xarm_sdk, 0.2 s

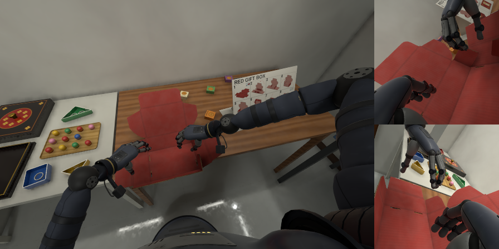R 440 -57 922, -1 26 -97, 34 91 24, 39, tips 15 20 124, 21 74 126, 4 75 126, -12 75 122, -28 77 109. L 415 143 914, 24 -19 -95, -73 61 -31, 96, tips 15 12 123, 21 -106 124, 4 -106 125, -13 -107 122, -28 -104 102. Base. Head -9 52. Camera 125 -11 1486, 61 -9 -78, -15 -99 0
right.set_servo_cartesian([440.3, -56.6, 921.6, 166.0, -5.6, 160.7])
right.set_gripper_position(349)
right.move_thumb(15.1, 19.9, 124.5)
right.move_index(21.0, 74.2, 125.8)
right.move_middle(3.9, 74.5, 125.6)
right.move_ring(-12.4, 75.2, 121.8)
right.move_little(-27.8, 76.8, 109.4)
left.set_servo_cartesian([415.2, 143.0, 913.7, -162.1, 0.4, -129.4])
left.set_gripper_position(850)
left.move_thumb(15.1, 12.3, 123.0)
left.move_index(20.9, -105.5, 124.3)
left.move_middle(4.4, -106.3, 125.4)
left.move_ring(-12.5, -106.9, 121.5)
left.move_little(-28.1, -104.4, 102.2)
base.move(0.0, 0.0, 0.0)
head.move(-8.6, 51.6)

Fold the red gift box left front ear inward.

right.set_servo_cartesian([444.7, -49.8, 903.6, 170.9, -4.2, 167.7])
right.set_gripper_position(358)
right.move_thumb(15.2, 19.3, 124.5)
right.move_index(21.0, 74.8, 125.9)
right.move_middle(3.9, 73.8, 125.2)
right.move_ring(-12.4, 74.8, 121.7)
right.move_little(-27.7, 76.6, 109.4)
left.set_servo_cartesian([403.5, 149.2, 916.6, -159.8, 0.8, -120.3])
left.move_thumb(15.0, 11.6, 123.3)
left.move_index(21.0, -104.7, 124.8)
head.move(-8.4, 51.6)
